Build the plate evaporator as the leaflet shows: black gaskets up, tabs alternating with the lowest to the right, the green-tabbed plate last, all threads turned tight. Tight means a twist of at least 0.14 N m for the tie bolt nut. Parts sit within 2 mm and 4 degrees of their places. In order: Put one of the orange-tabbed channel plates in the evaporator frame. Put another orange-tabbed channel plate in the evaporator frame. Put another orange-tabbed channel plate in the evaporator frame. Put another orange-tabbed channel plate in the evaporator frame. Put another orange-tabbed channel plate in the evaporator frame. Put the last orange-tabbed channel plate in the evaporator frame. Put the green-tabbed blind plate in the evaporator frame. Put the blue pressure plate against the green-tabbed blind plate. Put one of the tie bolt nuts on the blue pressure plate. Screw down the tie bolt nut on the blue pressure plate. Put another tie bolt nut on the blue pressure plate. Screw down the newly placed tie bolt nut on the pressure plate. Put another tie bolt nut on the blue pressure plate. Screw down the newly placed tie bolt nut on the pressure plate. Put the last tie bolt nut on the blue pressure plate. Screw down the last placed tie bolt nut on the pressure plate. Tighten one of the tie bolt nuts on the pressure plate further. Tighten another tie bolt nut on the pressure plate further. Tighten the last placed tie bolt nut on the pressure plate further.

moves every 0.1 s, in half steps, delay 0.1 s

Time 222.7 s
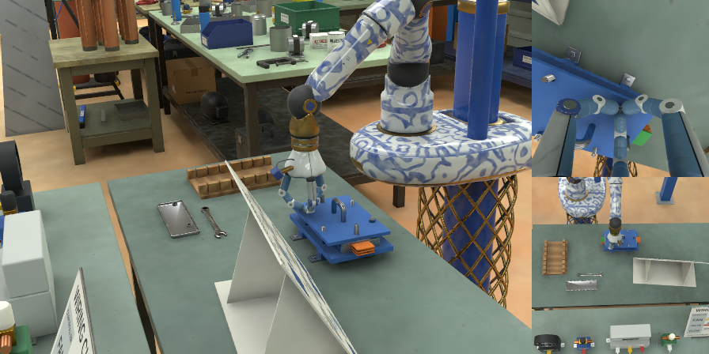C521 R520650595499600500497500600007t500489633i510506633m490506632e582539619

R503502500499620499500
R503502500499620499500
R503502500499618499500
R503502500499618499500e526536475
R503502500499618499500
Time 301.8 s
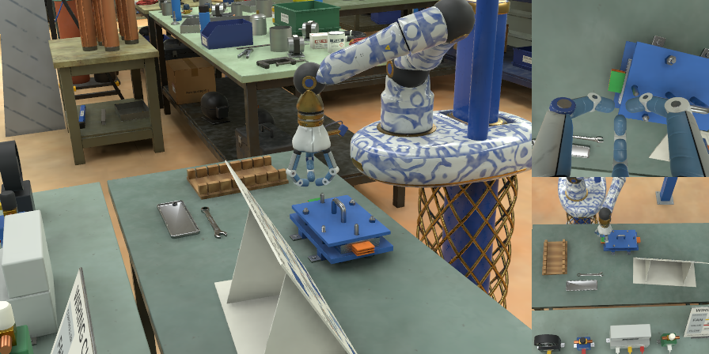C521 R522642614501600500505500400018t500483633i515508633m485508633e597549611

R393514541500444503500
R392514543501444501500
R393514544501444501500
R394514543500444503500
R394514543500444503500
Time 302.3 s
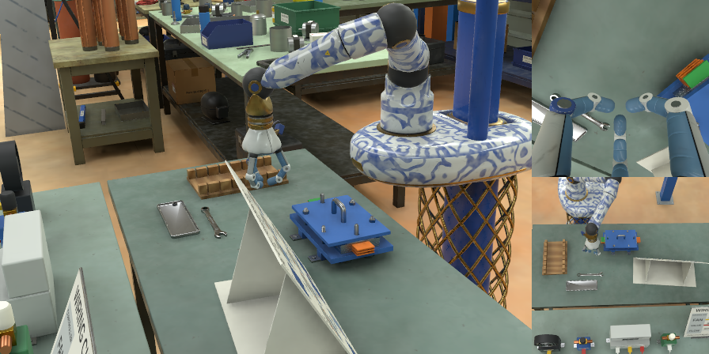C521 R491646626501600501558500419019t500483633i515508633m485508633e562553616

R393514541500444503500e406534535
R393514541500444503500
R393514541500444503500
R392514543500444503500
R394514540500444503500
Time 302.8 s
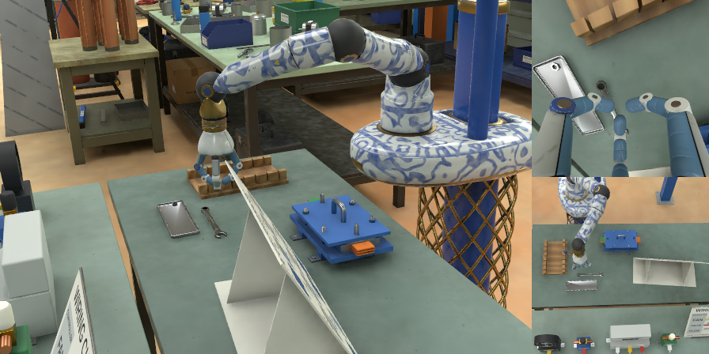C521 R463650637501600501591500458019t500483633i515508633m485508633e537564629

R397516540499444501500
R409518535499452501500
R423520529498460504500
R453528517498474504500
R479534507497488503500
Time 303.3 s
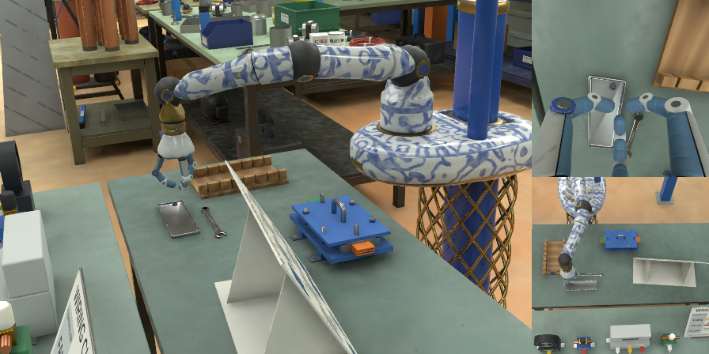C521 R439655646500600501600500500019t500483633i515508633m485508633e519579648

R493524498499496501500
R497510497
hold
R500500500
R500500500
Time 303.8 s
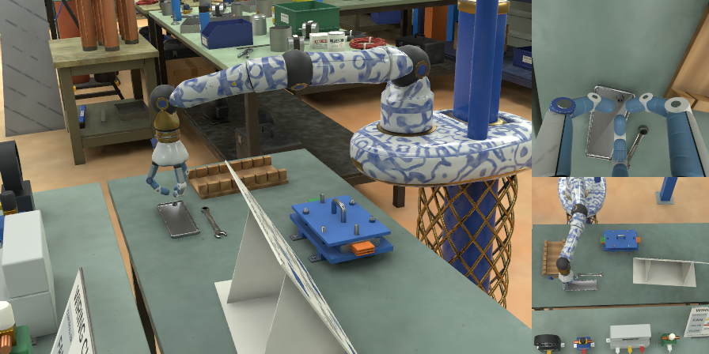C521 R437659647500600500600500503019t500483633i515508633m485508633e518581649

R500504500
R501508499
R501512499
R501512499
R500512500
R500510500
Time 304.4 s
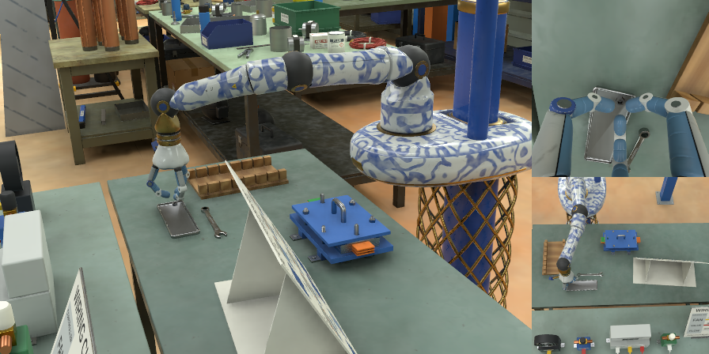C521 R438661646500600500600500503019t500483633i515508633m485508633e518583649

R500510500
R501508499
R500508500
R500508500
R500508500
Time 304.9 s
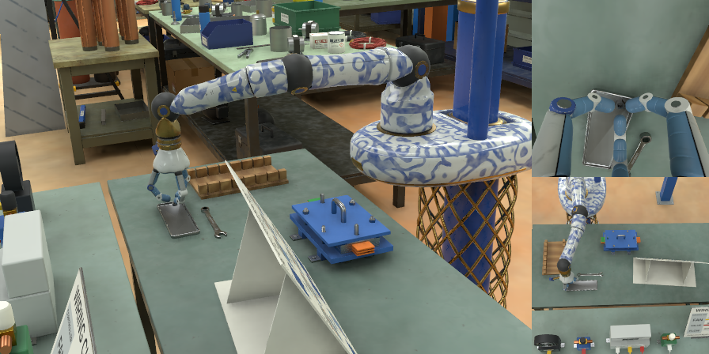C521 R438664646500600500600500503019t500483633i515508633m485508633e517584649

R500506500
R501506501
R501506501
R500508500
R500508500
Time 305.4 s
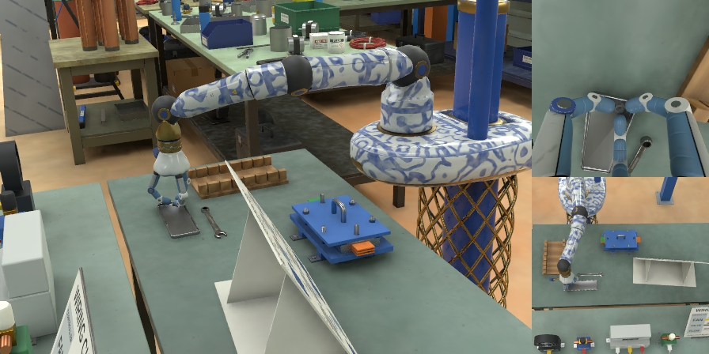C521 R438666646500600500600500503018t500483633i515508632m485508633e517585649

R500498500
Ri501501502
Ri501501502
hold
hold
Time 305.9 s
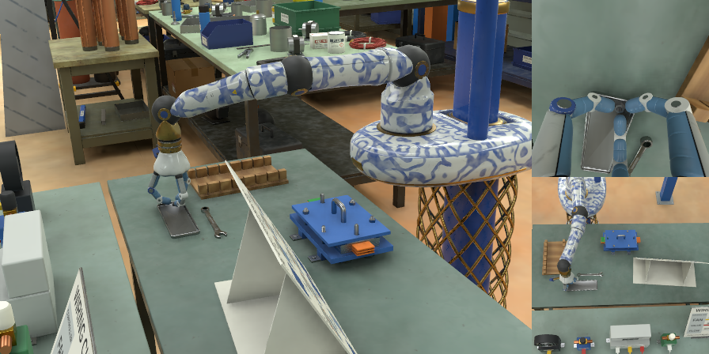C521 R438665646500600500600500503018t500483633i515508632m485508633e517585649

hold
Rt500505500i496498500m505498500
hold
Rt500505500i496498500m505498500
Rt500504500i496498500m505497500
Rt500504500i496498500m505497500
Rt500500499i500499500m501499500
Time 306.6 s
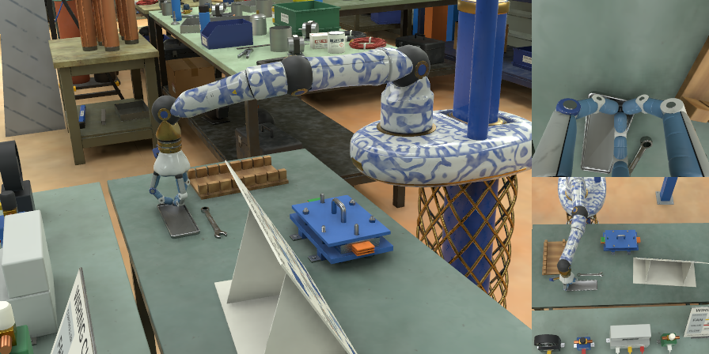C521 R438665646500600500600500503007t500488633i510506633m490506634e517584649

R500502500t500502498i497498497m503498497
Rt500504496i494497495m506497494
hold
Rm505497496
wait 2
R500498500
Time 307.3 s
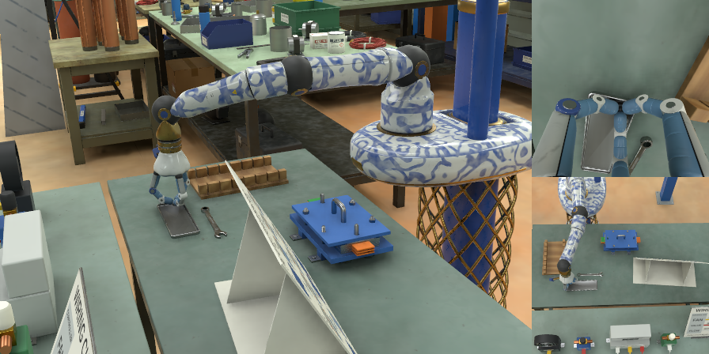C521 R438666646500600500600500503007t500488632i510506633m490505633e517585649

R500496500
R500494500
R500492500
R500486500
R501478499
R503464497499498499500
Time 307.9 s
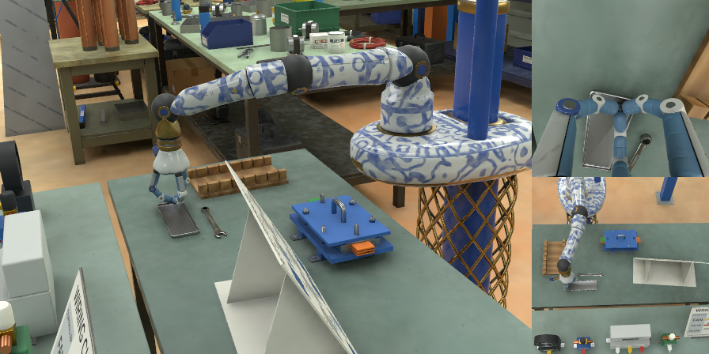C521 R438664646500600500600500503007t500488632i510506633m490505633e518583649

R510452493499490499500
R530460477500466500500
R552474456501442501500
R566484442503424500500
R572486439503416500500
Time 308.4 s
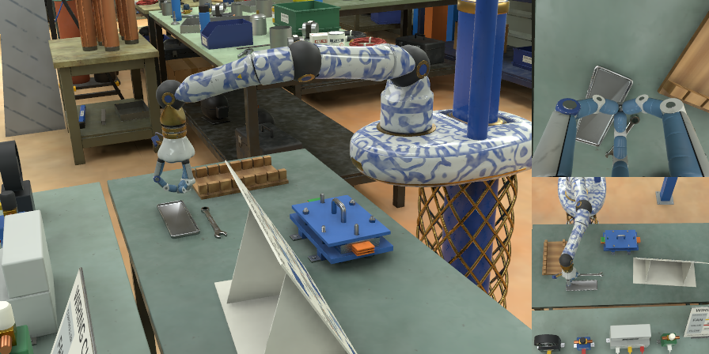C521 R446654640499600499595501532007t500488632i510506633m490505633e526570638

R575488437501412499500
R576486435501412499500
R576486435503414500500
R576486435503412500500
R576488435501412499500
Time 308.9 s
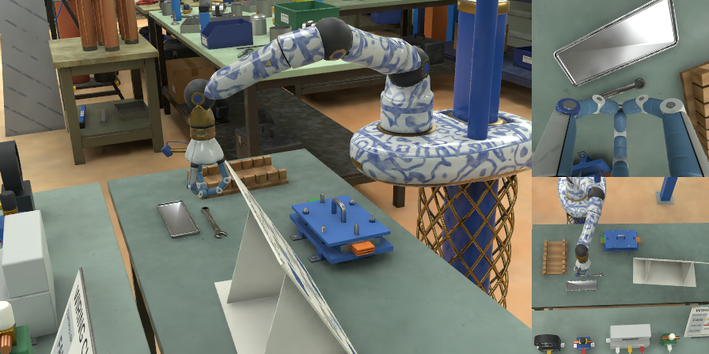C521 R466651623499600499543501590007t500488632i510506633m490505633e543556627

R575488437501412499500
R576486435503412500500
R576486435503414500500
R575488437501414499500
R575488437501412499500
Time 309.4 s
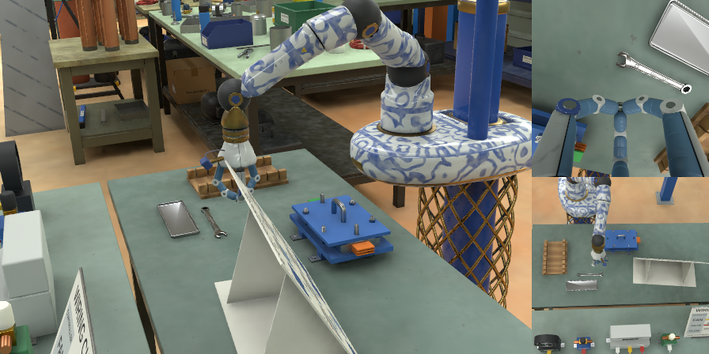C521 R486648607500600500464500593007t500488632i510506633m490505633e556545624

R575486437501414499500
R576486435501414499500e548482490
R576488435501414499500e547486488
R576488435500414500500
R575486437500414500500
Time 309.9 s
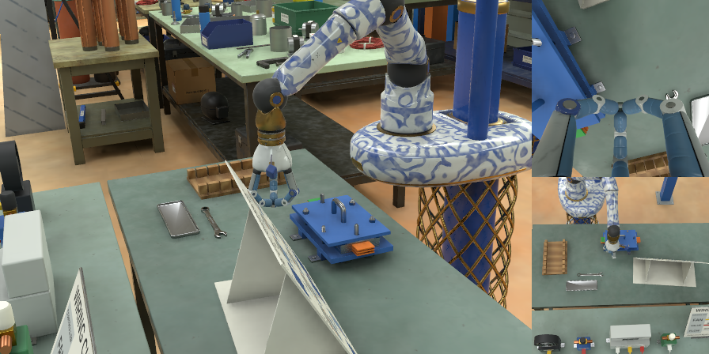C521 R504645591500600501411500546007t500488632i510506633m490505633e566540623

R574486438500414500500
R572488439500418500500
R566490445500426500500
R553496457501442499500
R537504470501458499500
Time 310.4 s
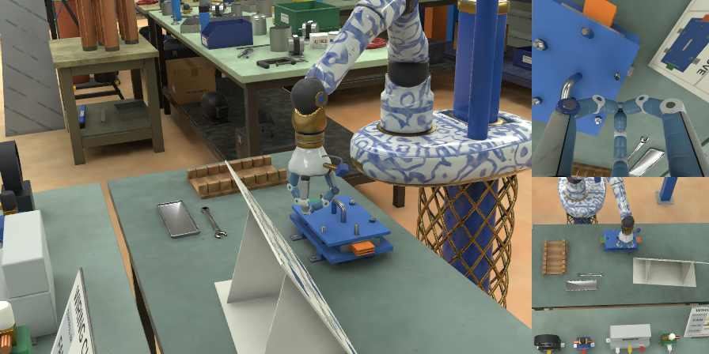C521 R523642576500600500404500472007t500488632i510506633m490505633e574536623

R520516483500476500500
R509522492
R503516497
hold
R499500501500500500500
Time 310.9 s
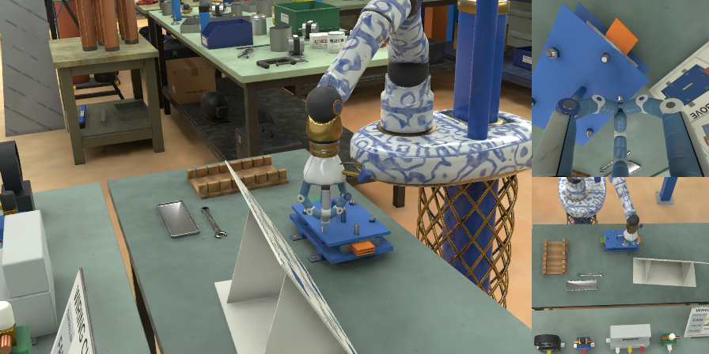C521 R529645571500600500412500453007t500488632i510506633m490505633e574538622

hold
hold
R499504501
R499508501
R499512501
R500510500t500503498i494496495m505498497
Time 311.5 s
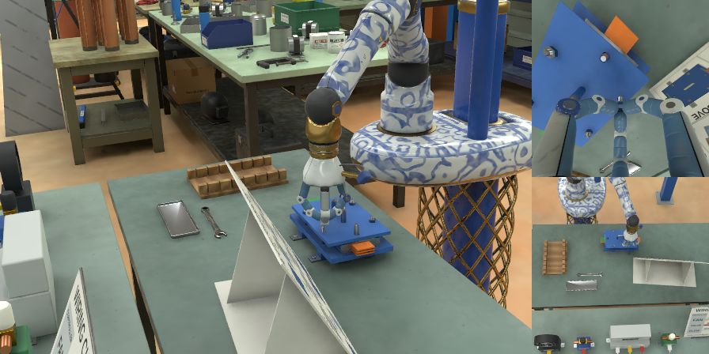C521 R528646571500600500412500453007t500488632i510506633m490505633e574538621

R500510500
R500510500
R499510501
R500498500
hold
